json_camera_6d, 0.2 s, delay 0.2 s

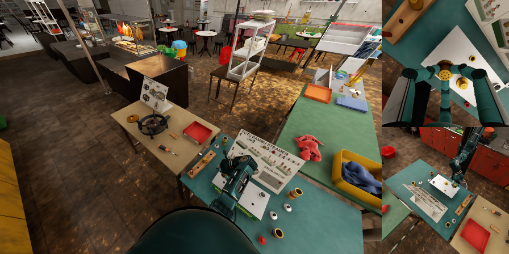R 219 293 806, 5 61 79, 91 30 -29, 25, tips 0 -21 152, 18 10 151, -18 10 152. Base. Camera 971, 0 -69 -72
{"arm": {"position": [0.219, 0.293, 0.806], "rotation": [0.417, -0.733, 0.537, 0.907, 0.301, -0.294], "gripper": 0.025, "thumb": [0.000, -0.021, 0.152], "index": [0.018, 0.010, 0.151], "middle": [-0.018, 0.010, 0.152]}, "base": [0.000, 0.000, 0.000]}

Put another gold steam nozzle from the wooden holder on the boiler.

{"arm": {"position": [0.226, 0.339, 0.804], "rotation": [0.285, -0.693, 0.663, 0.959, 0.207, -0.196], "gripper": 0.011, "thumb": [0.000, -0.008, 0.145], "index": [0.003, 0.000, 0.143], "middle": [-0.002, -0.002, 0.142]}, "base": [0.000, 0.000, 0.000]}
